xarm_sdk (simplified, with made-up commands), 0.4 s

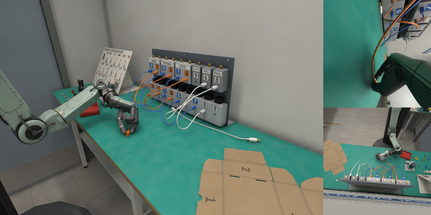R 520 55 765, -12 -76 -64, 97 -23 8, 2, tips 18 40 148, 22 70 149, 8 53 87, -14 49 78. Base. Camera 516 -690 1194, 19 89 -41, 97 -23 -5
arm.set_servo_cartesian([520.0, 54.6, 765.4, 172.5, 49.9, 71.0])
arm.set_gripper_position(16)
arm.move_thumb(17.9, 40.1, 147.9)
arm.move_index(21.9, 70.0, 149.0)
arm.move_middle(8.0, 52.6, 87.3)
arm.move_ring(-13.5, 48.6, 77.9)
base.move(0.0, 0.0, 0.0)

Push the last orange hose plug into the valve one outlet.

arm.set_servo_cartesian([518.7, 57.7, 790.5, 172.6, 49.9, 73.6])
arm.set_gripper_position(0)
arm.move_thumb(20.1, 47.6, 146.0)
arm.move_index(22.6, 63.4, 147.3)
arm.move_middle(8.0, 52.7, 81.8)
arm.move_ring(-13.5, 48.6, 72.2)
